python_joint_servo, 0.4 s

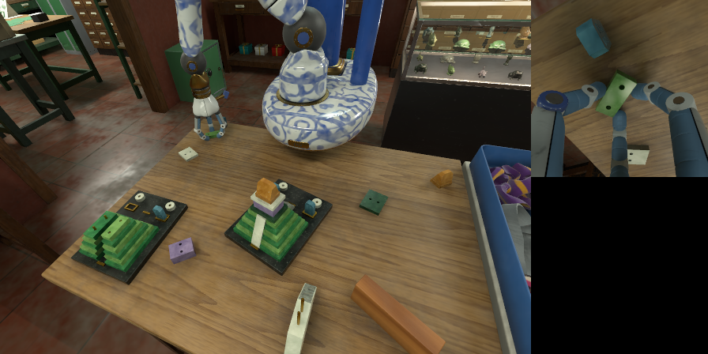R joints 77 37 3 134 -12 10 -100, 145 -306 815, -1 1 -100, 80 60 0, 34, tips 0 -26 147, 20 12 147, -23 13 147. Torso joints 571. Base. Camera 777 189 1318, -65 -31 -69, -37 93 -7
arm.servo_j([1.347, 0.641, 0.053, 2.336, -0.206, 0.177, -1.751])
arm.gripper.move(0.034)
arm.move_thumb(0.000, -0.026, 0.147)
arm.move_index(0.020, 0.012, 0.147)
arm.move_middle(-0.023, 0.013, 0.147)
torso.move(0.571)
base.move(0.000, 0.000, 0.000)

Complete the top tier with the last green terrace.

arm.servo_j([1.350, 0.645, 0.056, 2.334, -0.206, 0.178, -1.753])
arm.gripper.move(0.006)
arm.move_thumb(0.000, -0.008, 0.141)
arm.move_index(0.006, 0.002, 0.139)
arm.move_middle(-0.006, 0.003, 0.139)
